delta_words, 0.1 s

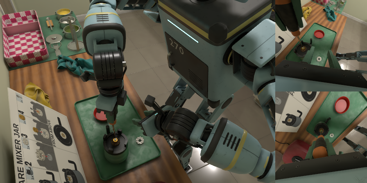R -70 563 415, -1 100 -1, 25 1 97, 29. L 26 610 441, -50 65 57, 76 1 65, 44. Base. Camera 821, 2 73 68, 100 -2 0

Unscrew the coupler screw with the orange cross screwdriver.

R up 1 cw 11 close 29 L right 0
